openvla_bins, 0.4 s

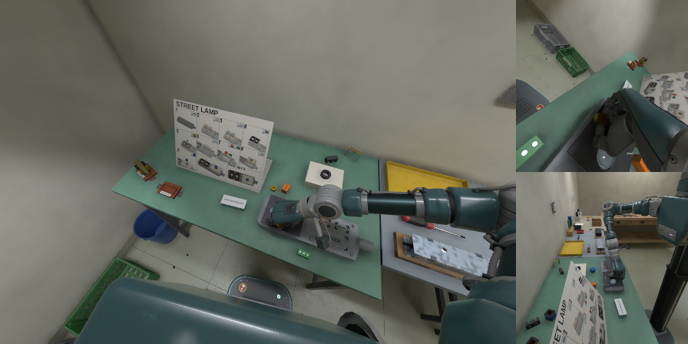R 81 188 617, -1 55 84, -99 -9 4, 10, tips 17 29 107, 17 64 109, 6 45 69, -10 42 62, -21 41 56. Base. Camera 1511, 0 -57 -82

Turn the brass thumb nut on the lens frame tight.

128 128 128 128 128 128 38 122 127 128 135 130 128 128 128 128 128 128 128 128 128 128 128 128 128
